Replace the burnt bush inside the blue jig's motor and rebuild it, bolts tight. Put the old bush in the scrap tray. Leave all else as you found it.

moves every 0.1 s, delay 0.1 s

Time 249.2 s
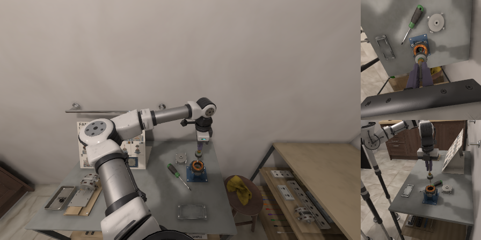C536 R527622352500600501503499600008e443566314

R501508499
hold
hold
hold
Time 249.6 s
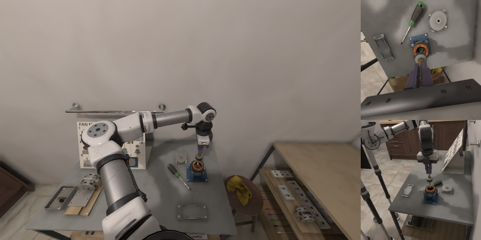C536 R527625351500600501503499600008e443568314

hold
R500507501
R500515501
R501519501
R501517500
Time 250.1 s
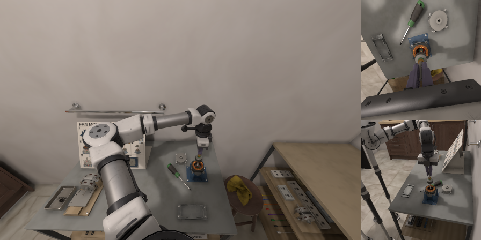C536 R527630351500600501503499600008e443570315

R501513500
R500509500
R499508500
R499507500
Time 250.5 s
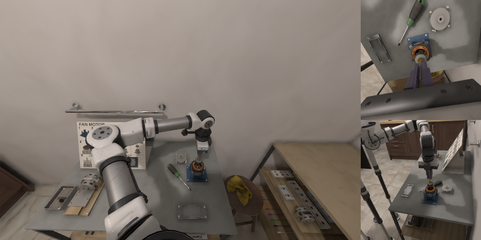C536 R527635351500600501503499600008e443573315

R499506500
hold
R500506500499500500500
hold
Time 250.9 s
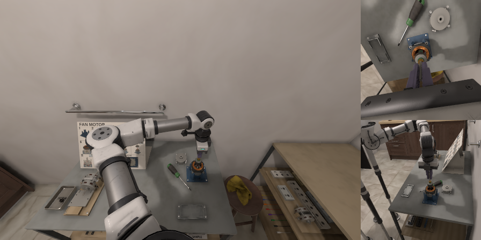C536 R527635352501600501503499600008e443573316

R500505500
R500499500
R500492500
R500486500
R500482500
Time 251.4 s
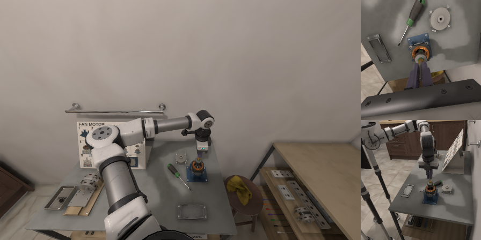C536 R527634351500600500503500600008e443573315

R500482500
R500484500
R500490500
hold
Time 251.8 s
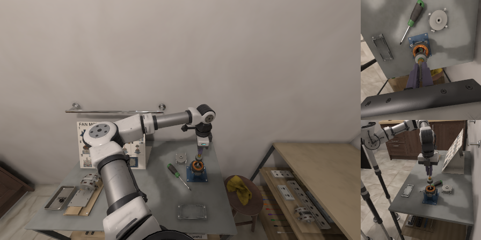C536 R527627351501600500503500600008e443569315

R500498500
R500499500
R500501500
R500513500
R500523500
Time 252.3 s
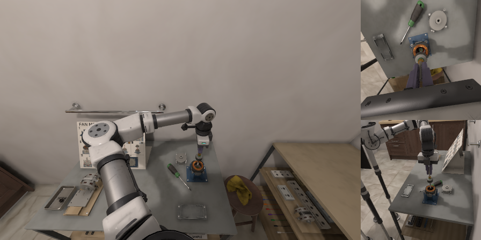C536 R527627352501600500503499600008e443569315

R500521501
R499511501
R499504500
R499501498
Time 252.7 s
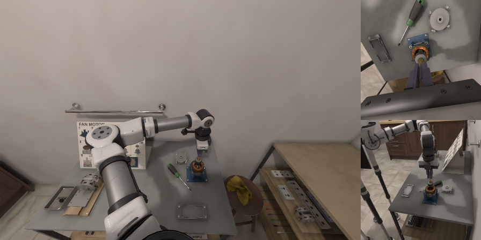C536 R527634352500600500503500600008e443572315

R500500498
R501501499
R502501500
R502501501
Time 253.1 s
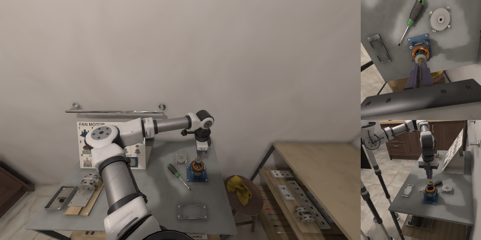C536 R527635351500600501503499600008e443573315

R501502502
R499501502
R498503500
R498505499
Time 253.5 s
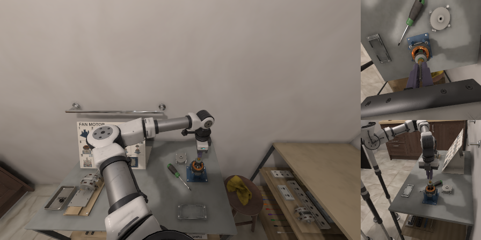C536 R527635352501600500503500600008e444573316

R499505499
hold
hold
R499499500
R499492500
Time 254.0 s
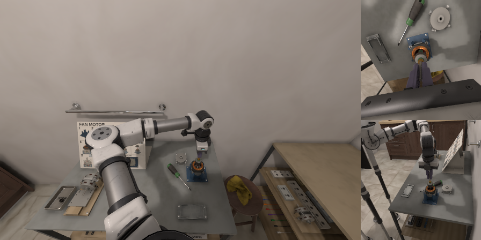C536 R527635352501600501503499600008e443573315

R500485500
R501482500
R501483500e501496500
R500484500
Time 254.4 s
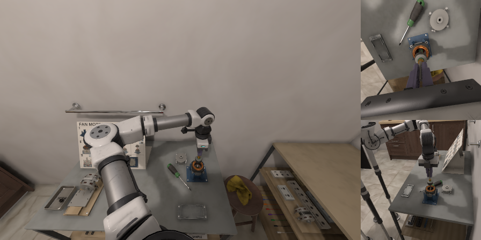C536 R527631352501600501503499600008e443571315

R500490500
hold
R500499500
hold
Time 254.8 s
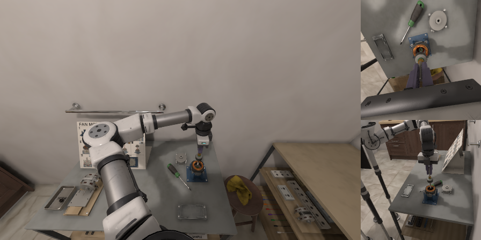C536 R527626352501600500503500600008e443570315

R500501500
R500512500
R500523500
R500521500
R499512501
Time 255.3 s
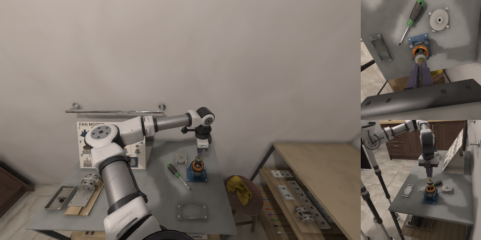C536 R527633352500600500503500600008e443572315

R499504500
R499501499
R500500498
R501500498
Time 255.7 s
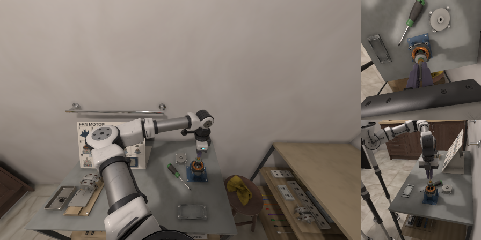C536 R527635352500600501503499600008e443573315

R502500500
R502500501
R500501502
hold
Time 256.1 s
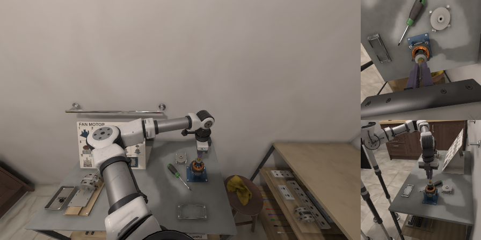C536 R527635352500600500503500600008e443574315

R499502500
R499504499
hold
R500501499
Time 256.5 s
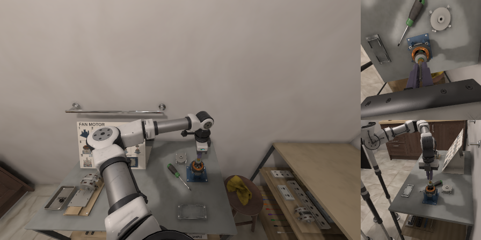C536 R527637352501600500503500600008e443574315

hold
hold
R500509500
R500520499
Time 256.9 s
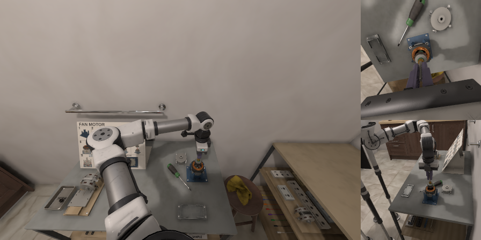C536 R527637352500600501503499600008e443574315

R500524499
R500520500
R501513500
R500507500
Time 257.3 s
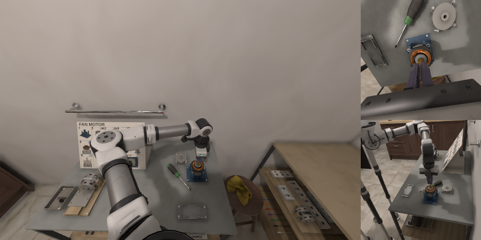C536 R527646351500600500503500600008e443579316

hold
R500500500
R500500500
hold
R500501500500500500522
hold
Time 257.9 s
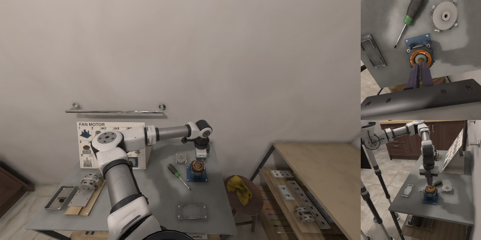C536 R527648351500600501503499600008e443580316

hold
hold
hold
hold
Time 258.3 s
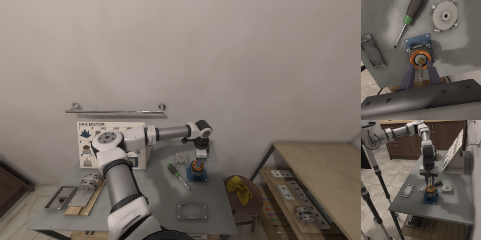C536 R527648351500600501503499600030e443580316

R500496500
R500477500
R499458500500500500540
R493457501500500500540
R486472502500500500540
